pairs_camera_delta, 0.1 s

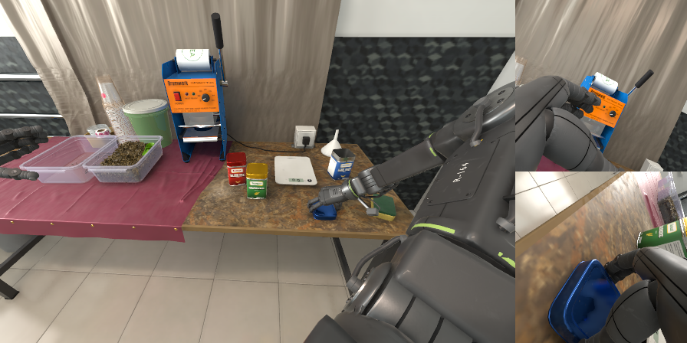R 231 131 690, 2 58 82, -100 -3 4, 75, tips 12 -3 104, 20 85 104, 5 85 105, -8 34 50, -18 33 45. L -377 -33 334, 86 -15 49, 40 79 -45, 81, tips 13 10 103, 18 -89 104, 3 -89 105, -11 -90 102, -24 -88 86. Camera 514, 0 -82 -57

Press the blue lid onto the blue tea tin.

R: position x=+0 y=+0 z=+0 grip=-15 thumb thumb_x=+3 thumb_y=+39 thumb_z=-4 index index_x=-2 index_y=-24 index_z=+1 middle middle_x=-1 middle_y=-19 middle_z=+0 ring ring_x=+0 ring_y=+1 ring_z=-2 little little_x=+0 little_y=+0 little_z=-1 | L: position x=+0 y=+0 z=+0 rotation rx=+0.1 ry=+0.0 rz=+0.0
